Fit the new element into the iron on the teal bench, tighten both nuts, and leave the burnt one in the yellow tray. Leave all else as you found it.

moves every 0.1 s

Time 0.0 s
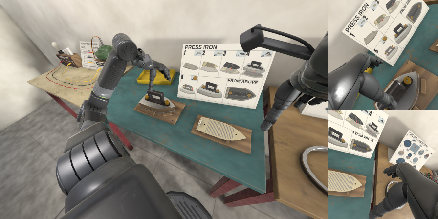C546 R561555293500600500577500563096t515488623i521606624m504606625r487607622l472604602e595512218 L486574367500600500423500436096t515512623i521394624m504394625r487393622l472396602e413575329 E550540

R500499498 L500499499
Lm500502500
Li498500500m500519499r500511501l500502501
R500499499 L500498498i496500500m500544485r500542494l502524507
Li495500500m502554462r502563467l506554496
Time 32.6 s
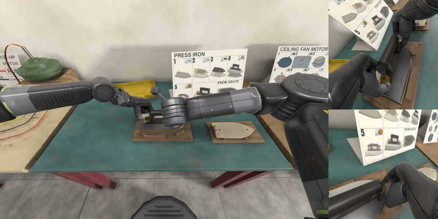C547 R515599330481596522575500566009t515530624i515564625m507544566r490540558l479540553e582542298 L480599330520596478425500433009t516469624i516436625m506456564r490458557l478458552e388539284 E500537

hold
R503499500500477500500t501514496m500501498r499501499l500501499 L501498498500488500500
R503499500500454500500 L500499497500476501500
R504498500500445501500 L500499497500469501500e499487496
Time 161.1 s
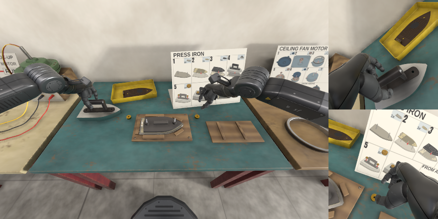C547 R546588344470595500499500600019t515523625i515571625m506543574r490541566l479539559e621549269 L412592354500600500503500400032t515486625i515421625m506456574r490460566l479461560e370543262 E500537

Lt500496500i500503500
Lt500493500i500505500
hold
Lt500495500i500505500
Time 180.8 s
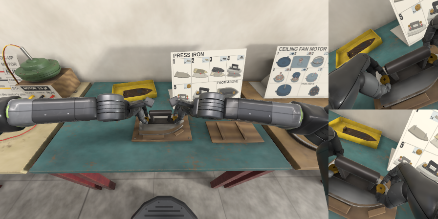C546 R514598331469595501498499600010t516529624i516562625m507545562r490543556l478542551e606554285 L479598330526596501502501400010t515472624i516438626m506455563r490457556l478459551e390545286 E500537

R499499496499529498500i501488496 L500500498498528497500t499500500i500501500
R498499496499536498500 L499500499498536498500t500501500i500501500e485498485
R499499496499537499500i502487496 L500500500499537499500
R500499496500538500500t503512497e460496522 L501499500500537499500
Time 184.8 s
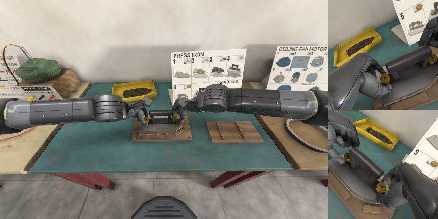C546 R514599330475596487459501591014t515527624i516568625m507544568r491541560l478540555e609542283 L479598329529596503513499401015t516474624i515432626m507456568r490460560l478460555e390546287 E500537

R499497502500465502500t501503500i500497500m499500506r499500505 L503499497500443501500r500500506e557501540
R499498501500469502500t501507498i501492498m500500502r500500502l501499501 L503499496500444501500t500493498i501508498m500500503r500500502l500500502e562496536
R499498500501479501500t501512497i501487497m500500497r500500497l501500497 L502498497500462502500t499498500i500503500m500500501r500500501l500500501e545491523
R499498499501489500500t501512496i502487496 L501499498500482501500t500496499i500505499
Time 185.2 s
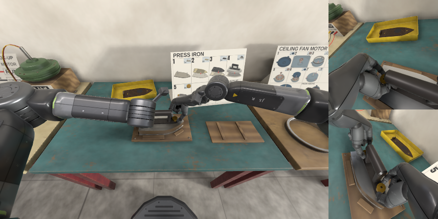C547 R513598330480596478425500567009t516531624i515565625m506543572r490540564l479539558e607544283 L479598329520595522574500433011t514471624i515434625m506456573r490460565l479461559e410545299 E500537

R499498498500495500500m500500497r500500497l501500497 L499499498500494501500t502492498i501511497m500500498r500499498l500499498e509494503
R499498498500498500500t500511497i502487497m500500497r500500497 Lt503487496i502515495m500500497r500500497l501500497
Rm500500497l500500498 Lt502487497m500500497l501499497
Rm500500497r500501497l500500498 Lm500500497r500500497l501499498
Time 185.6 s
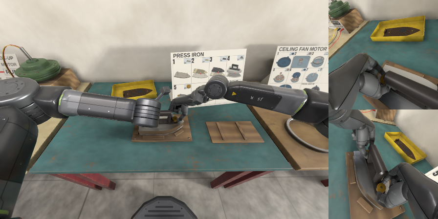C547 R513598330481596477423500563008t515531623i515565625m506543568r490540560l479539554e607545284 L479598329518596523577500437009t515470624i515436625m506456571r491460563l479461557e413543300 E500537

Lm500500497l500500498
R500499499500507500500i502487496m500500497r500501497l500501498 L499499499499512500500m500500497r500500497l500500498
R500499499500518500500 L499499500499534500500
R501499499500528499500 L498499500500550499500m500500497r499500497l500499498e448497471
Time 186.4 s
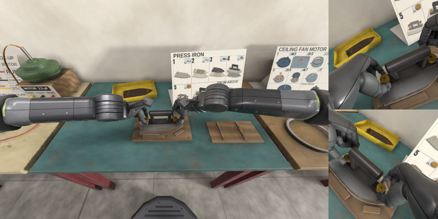C546 R514598331472596491471501596009t515531624i516564625m506544563r490542556l478541551e608541283 L479599329528596497494499400009t517470624i515436625m507456564r490459557l479459552e388543285 E500537

R500499498500547500500 L501499501500539499500m500499499r499499499l500499499
R500499498500553500500 L501498501500537499500
R499499498501556500500 L501498502500534499500t499490497i502512497m500499499r500499499
R498499498501557499500t502511497i501491497r499501500 L501498502501532499500t499494498i501508498
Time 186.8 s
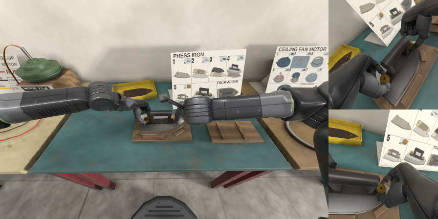C546 R514598330473596511540501591009t514529624i516563625m506544563r490542556l478541551e594542293 L479598330524596483445499417010t516470624i515436625m507455563r490458556l478458551e385542282 E500537

R499499498501543499500t501505499i500497499r500501500 L501498501501524499500t500497499i501503499e503505504
R500499499500520499500t501500500i500501500r500499500 L501498500500512499500t500499500i500499500m500500501
R501499500499489500500t501499500i500501500r500499500 L501498499500495500500t499500500i500498500r499500500
R502499502499461500500t501499500i500502500e540493482 L501499498500479500500t500501500i500498500
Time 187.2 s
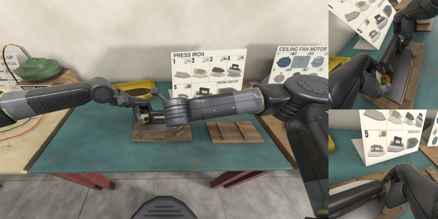C547 R514598330478596519566500575012t513528624i516565625m506544563r490542556l478541551e585542297 L480598329521595479431500428012t516472624i515435625m507455563r490458556l478458551e386542282 E500537

R503499502500445500500t501499500i500502500 L500499497500469501500t500501500i500498500e495497495
R503499501500441500500 L500499496500465501500
R502499501500445500500 L500500497500462501500e505513506
R501499502500451500500e528496479 L500500498500459500500
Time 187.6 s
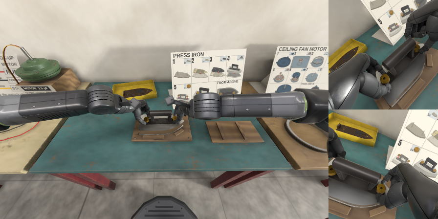C546 R514599331472596498496501600014t515527624i516567625m506544563r490542556l478541551e604541286 L479598329527596491471499404014t516473624i515432625m507455563r490458556l478458551e385543282 E500537

R499498502500457501500t500499500m500499504r500500502l500499502 L500499498500454500500
R499497502500462502500i500501500m500500506r500499506l501498505 L501498497501450500500t500501500m500501503r500500503l501502502
R499497502500465502500t500504500i499498500m500500510r500499509l501498508 L502499496500446501500t499497500i500503500m500501511r501502510l501503509
R500498502500467502500r500499507 L502499496500443501500i500504500e559503538
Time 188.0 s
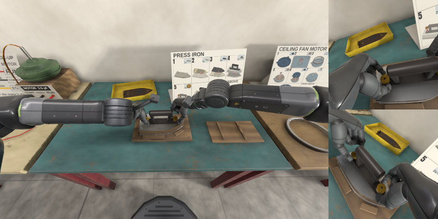C546 R514598331477596483444501583014t515527624i515567625m506544570r490541562l479539556e608540283 L479598329528595511538499408013t516473624i515433625m507456568r490459560l479460554e397545292 E500537

R499498501500471501500i500497500 L502499497500449501500t500499500i500502500e556502531
R499498500500482501500i501499500 L502499497500469502500t501496499i501504499m500500501r500500501l500500501
R499498499501496500500t501506498i501493498m500500499r500500499l500500499 L500500498499495501500t501490497i501509497m500500497r500500498l500500498e509489503
R499498498501513500500t501511497i501488497m500500497r500500497l500500497 L498500499499526501500t502487496i502513496r500500497
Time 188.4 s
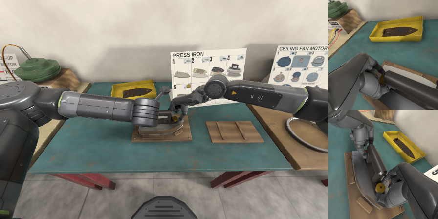C547 R513598331481596477424500565010t515530624i516566625m506544574r490540566l479539559e606543284 L479598329520596522575500433009t515470624i516435625m507456573r491460565l479461559e411544299 E500537

R500498497501526500500t501512496i501488496l501500497e504488495 L497499500499547500500t501490498i501511497m500500497r500500497l501500497
R500499497500532500500t502513497i502487497m500500497r500500497l501501497e504493496 L497499501500555500500t500492498i501509498m500500497r500500497
R500499497500534500500m500500497r500500497 L498499501500555499500t499491498i501510498m500500497r500500497l501499497
R500499497500537500500m500500497l500500498 L499499501500550500500t500489497i502511497m500500497r500500497
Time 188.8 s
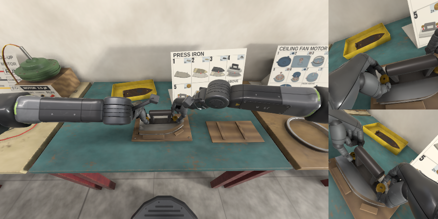C547 R514598331474596487456500590009t514531624i516565625m507544570r490540562l479540555e608540282 L480598329528596503515499401009t516470624i515436625m507456569r491460561l479461556e392543288 E500537

R500499497500540500500m500500497r500500497l500500498 L499500501500545499500t499488496i502512496m500500497r500500497l500500498
R500499497500546500500 L500500501500540499500t499487496i502514496m500500497r499500497l500500498e485498485
R499499497500551499500t503511497i501489497m500500497r500501497l500501498 L500499501500537499500i502513496m500500497r499499498l500500498
R498499497500556499500i501490497m500500497l500501498 L500499502501535499500m500500497l500499498
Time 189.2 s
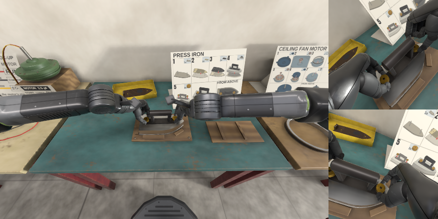C546 R514598330471596504518501598009t514530624i516564625m507544566r490540559l479540553e600540289 L479598329525596487457499410009t515469624i515436625m507456565r490460558l479460553e384543282 E500537

R498499498501558499500t503510497i501492497 L500499502501533498500t500488497r500499499
R498499498501546499500t502505499i501496499m499500500 L500499502500525499500t500494499i501506499m500499500
R499499499500526499500t500501500i500501500m500500502r500499501l500499501 L501499501500515499500t499500500i500499500m500500502r500501500l500501501
R500499500500496499500t501499500i500501500 L501499500500499500500t499500500r500501501
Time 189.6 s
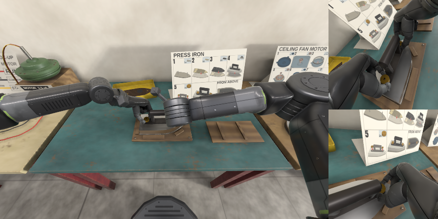C547 R514598330479595521571500570010t513529624i516565625m506544565r490541557l479540552e583541298 L480598330521595479428500430010t517471624i516435625m507456564r490460557l479460552e386545282 E500537

R502499501500466499500t501499500i500501500 L500499498500482500500t499501499i500498500
R503499502499447500500t501498500i500502500 L500499497500471501500t499501499i500498500
R503499501499441500500t500497500i500503500 L501499496500465501500
R502499501500444500500i500501500e544499471 L501499497500462500500e505504505
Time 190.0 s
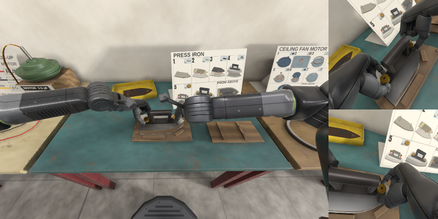C547 R513598331472596504518501598014t514527624i516568625m507544566r491540558l478540553e600541289 L479598329526596486456499410013t516472623i515432625m507456565r490460558l478461553e384543281 E500537

R501499501500452501500t500498500m500500501r500500501l500500501 L500499498500460500500
R500498502500458501500t501499500i499500500m500499504r500500503l501499502e518492485 L499499498500458500500
R500498502500462501500i500501500m500499505r500500504l501499503 L500498497500453500500
R500497502501465501500t501504500i500498500m499500506r499500506l500500506 L502498497500448500500t499500501i499501500m499501509r500500508l501500507
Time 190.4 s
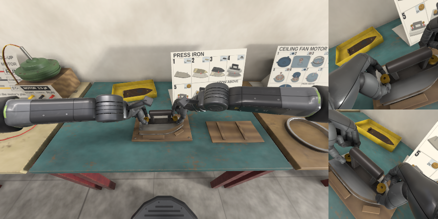C547 R514598331475596487457501590016t514525624i515568625m507543570r491540561l479539555e608538283 L479598329529596503515499401013t515472623i515432625m507456565r490460558l478461553e391544287 E500537

R499498502501467501500t501505500i500496500l500500505 L503499497500444501500t500498501i500503500e555501538
R499498501500469501500 L503499497500446501500r500499506l500500505
R499499500500478501500i500498500m500500501 L502499497500462502500t500501500i500500501m500499502e543499522
R499499499500489501500t501506498i501494498m500500499r500501499l500501499e499516503 L501500497500482501500t500495499i500505499m500499500r500499500
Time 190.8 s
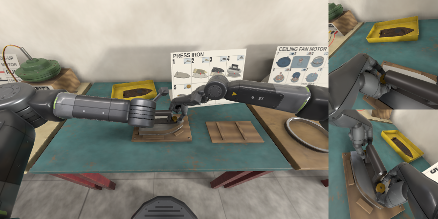C546 R513598331481596478425500566011t515529624i515567626m506543574r490540566l479539560e606542284 L479598329520595522575499433011t515471624i515433626m506457574r490460566l479461559e411546299 E500537

R499498498500496500500t501511497i502489497m500500497r500500497l501500497 L499499498500494501500t501490497i501511497m500500497r500500497l500500497e507494503
Rt501512496i502488496l501500497 Ll501500497
Rt501512496i502487496m500500497r500500497l501500497 Lt501495499i501506499m500500497r500500497
Rt501512497m500500497r500500497 L500499498m500500497r500500497l501499498
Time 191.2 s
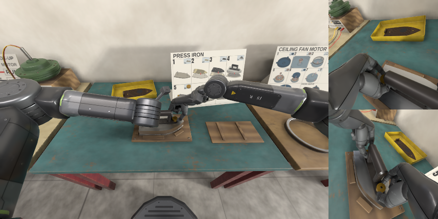C546 R514599331482596477422500563008t515531624i516565625m506544570r490540562l479539556e606545284 L479598329518596523578500437009t515470624i515435625m506457571r490460563l479461557e413544300 E500537

Rm500500497l500500498 Lt500494499m500500497r500500497l500500498
R500498499501507500500m500500497r500501497l500500498 L499499499500513500500i500507498m500500497r500500497l500500498
R500499499501518500500m500500497l500501498 L498500501499535500500m500500497r500500497l500500498
R500499498500528500500 L497499501499550499500i501508498m500500497r500499498l500499498e445497470
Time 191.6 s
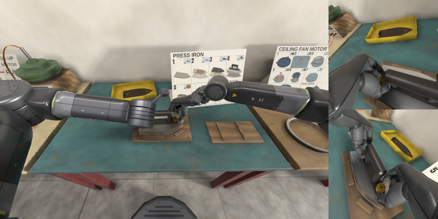C546 R513599331479596480430500571008t515531624i516565625m506544566r490541559l479540554e607543283 L479598329522596518563500422009t515469624i515435625m506457567r490460559l479460554e406544297 E500537

R500499498500532500500t502512496m500500497r500501498l500501498e502491497 L498499501500555499500t500493498i501508498m500500497r500499498l500499498
R500499498500534500500 L499499502501553499500t500490497i502510497m500499498
R500499498500537500500 L499500502501547499500t500489497i502512497m500499498r499499498l500499499
R500499498500539500500i501488497m500501499r500501499l500501499 L500500501500542499500t500488496i502513496l500499499e478495479
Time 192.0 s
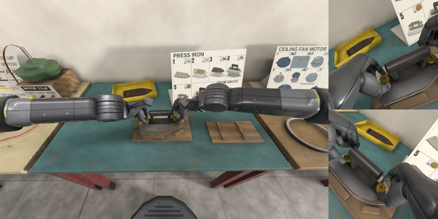C546 R514598331472596491470500595008t514531624i516565625m506544564r490541557l478541552e608540283 L479598329529596498495499400009t515469624i515435625m506456564r490459557l478459552e388544285 E500537

R499499498500545500500 L500499501500539499500t500487496m500499499r499499499
R499499497500552500500 L500499501500537499500r500498499
R498499497501557499500 L501499502501534499500
R498499498501558499500t504512497i501490497r500501499 L501499502501532499500t500489497i502512497
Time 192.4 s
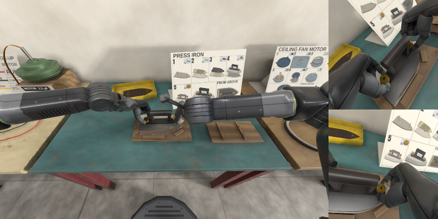C546 R514599331472595511538500592009t514530624i516564625m506545563r490542557l478542551e595540293 L479599330524596483446499416009t515469624i515436625m506455563r490457556l478458551e384542282 E500537

R498498498500544499500t502506499i500496499 L501498501501525499500t500495499i501505499r500501500e503504504
R499498499500523499500t501500500i500501500r500499500 L501499500500514500500t500499500i500499500
R501499500500492499500t501499500r500499501 L501499499500497500500t499500500i500498500
R502499501499464500500t501498500i500501500 L500499498500481501500t499501500i500498500
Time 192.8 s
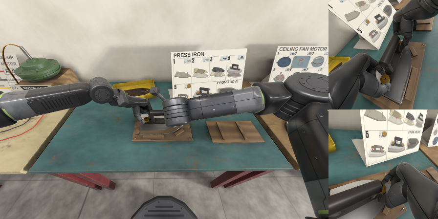C547 R513598331478595520566500575011t513529624i516566625m506545563r490542556l478542551e585541297 L480598329521595479431500428012t516471624i515434625m506455563r490458556l478458551e386543282 E500537

R503500501499447500500t501498500i500502500e554498473 L500499497500470501500t499501499i500498500
R503499501500441500500 L501499497500465501500i500498500e500498500
R502499501500445500500 L501499497500462500500e503512505
R501499502500451500500t500499500i500499500m500500501r500500501l500500501e528495479 L500499497500460500500e509520511
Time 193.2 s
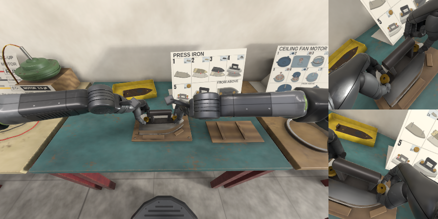C547 R513598331472596499497501600014t514527624i515567625m506545563r490542557l478542551e604540286 L479598329528596490470499404014t515472624i515432625m506455563r490458556l478458551e385542282 E500537

R500499502500458501500i500501500m500499505r500499502l500499504 L500499498501457500500
R500498502500462501500t501498500m500498507r500499506l500499503 L500499497500452500500t500502501i500501500m500501505r500501502l501502502
R500498502500465501500t501503500i500498500m500499510r500499508l501498507 L502499497500447501500t500499501i500502500m500502512r500502510l501503508e545501536
R499497502501467501500t501504500 L503499497500444501500t500497500i500504500m500501510
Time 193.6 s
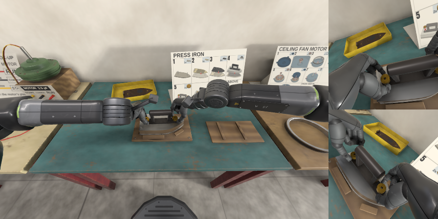C547 R514598331477596484445501583014t515526624i516568625m506542571r490541563l478540556e608539283 L479598329528595509535499406014t515473624i515432625m506457568r490460560l479461554e396546291 E500537

R498498501500470501500i499496500m500501504 L503499496500446501500t500497500i500504500l500500505e560496534
R499499499500480501500t500501500i500499500e496520505 L501499496500464501500t500499500i500501500e541491520
Rt501506498i501494498m500501498r500500499l500500499e500520501 L500498498500489502500t501494499i501506499m500500499r500500499l500499500e516489507
R500499498500510500500t501512497i502489497m500500497r500500497l501500497 L498499499499521501500t501489497i502511497m500500497r500500497l500500497
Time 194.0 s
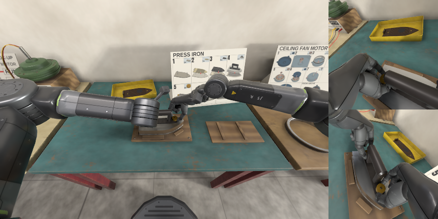C547 R513598331481596478423500564010t516529624i516565625m506544574r490541566l479539559e606546284 L479598329520595523576500435010t515470624i515434625m506456574r490460566l479461559e412544299 E500537

R500499498500525500500t501512497i502488497m500500497 L497500500499545500500l501500497
R500499497500533499500i502487496m500500497r500500497l501501497 L497499501500556500500i501511496m500500497r500500497
R500499497500534500500t501512497i501487496m500500497r500500497e501495498 L498499501500556500500t500489496i501512496m500500497r500500497l501499498
R500500497500538500500t502512497m500500497r500500497l500500498e497509503 L499499502500552500500m500500497l500500498
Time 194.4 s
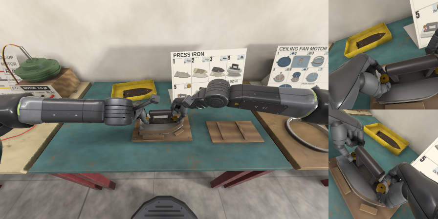C547 R514598331474596486454501589009t514531624i516564625m506544570r490541562l479540555e609542283 L480598329528596504517499401008t516469624i515435625m507456570r490460562l479460556e392544289 E500537

R501500497500543500500t503512497m500500497r500500497l500500498 L499499501500548499500t499488497i502513497m500500497r500500497l500500498
R500499497501549500500 L500499501500543499500m500500497l500500498
R499499497501553499500m500500497r500501497l500501498 L500499502500538499500m500500497r500499497l500499498
R499499497500556499500e448497532 L500499502500535499500
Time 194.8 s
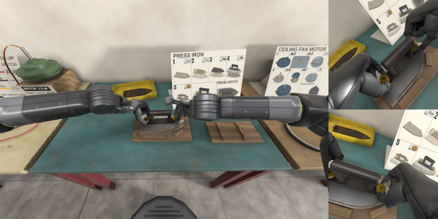C546 R514598331471596505519500598009t515530624i515564625m507544566r490541559l479540553e601546289 L479599330525596486457499410008t516469624i515435625m507456566r490460559l479460553e384544282 E500537

R498499497500558500500t502512497i502489497m500500498 L501499502500533498500t500489497i502511497m500500498l500500499
R498499497501544499500t501505499i501495499m500501500r500499500e450496523 L501498501501524498500t500495499i501505499m500500499
R499499498500524499500t501500500i500501500m500500502r500499501l500499501 L501498501501514499500t500499500i500499500m500500501r500501501l500500501
Rt501499500i500501500e488493503 L501499500500506500500t499500500i499498500
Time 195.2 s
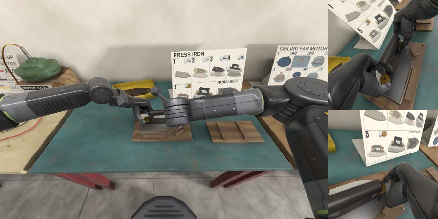C547 R514598330479595521571500570010t514529624i515565625m507544565r491540558l479540552e584544298 L480598329521596479428500430010t517470625i516435625m507456564r490460558l478460552e385546282 E500537

R501499500500502499500t501498500i500501500l500500501 Lt499501500i500498500
Rt501498500i500502500 L501499499t499501499i500498500
Ri500501500 Lt499501499
Lt499501499
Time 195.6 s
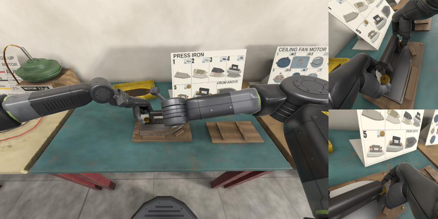C546 R514598331480595522573499569014t514527624i515567625m507544567r491540558l478540553e582543299 L479599330520595478427500431013t516472624i515432625m507456565r490460559l478460553e386546283 E500537

Rt501500500
hold
Lt500502501m500500503r500500502l500500501
R501499498 L501499498
Lt500501500m500500502
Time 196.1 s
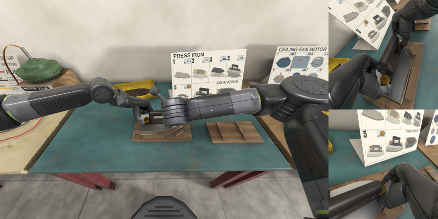C546 R514598331480596522572499569014t515526624i515567625m507544567r491540558l478540553e582543299 L480599330520595478427500431015t515474624i515432625m507456568r490460560l478460554e386546283 E500537

R501499499 Ll501501501
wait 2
R502499500499477500500 L501499498500487500500
R502500500499454501500 L500499497500474501500
R504499500500442501500t500499500m500500501r500500501l500500501 L501498496501467501500m500500502r500500502l500500501
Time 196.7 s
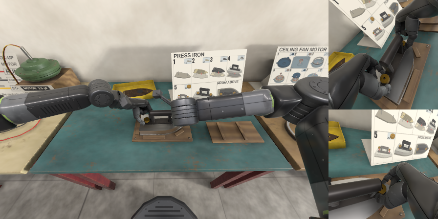C546 R514599331475596513549501587014t515527624i515567625m507544567r491540558l478540553e592542294 L480599329523595482440499420015t515474624i515432625m507456568r490460561l479461555e385544281 E500537

R503499500500442501500i500501500m500500502r500500503l501499502 L501499496500464501500t500501500l500500502
R501498501501447501500t500499500m500500502r500500503l501499503 L500499497500461500500m500500502r500500502l500500503e507507508
R499498502501452501500m500500502r500500503e524492481 L500499498500458500500m500500502r500500502l500500502
R499498502501458501500i500499500m500500502 L500499498501454500500m500500502l500500502
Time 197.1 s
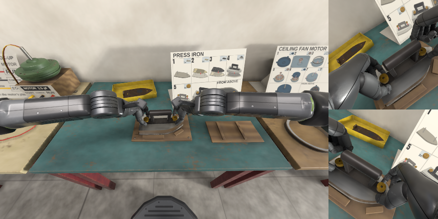C547 R514599330473596492476501597016t515526624i515569625m507544569r491540562l479539556e607541284 L479598329529596496490499401016t515475624i515431625m507457570r490460563l479461558e387545284 E500537

R499497502500462501500m500500502l500500501 L500498498501449500500m499500502r500500502
R499498501500465501500t500504500i500501500m500500505r499500504l500500503 L501499497500445500500t500497501i500499500m499500503r500499502l500500501
R499498501501467502500t500504499i500496499m500500504r499500503 L503499497500443500500e560501537
R499498501501474502500t501508498i501491498m499500500r500501500l500500499 L503499497500453501500t500496500e554494529
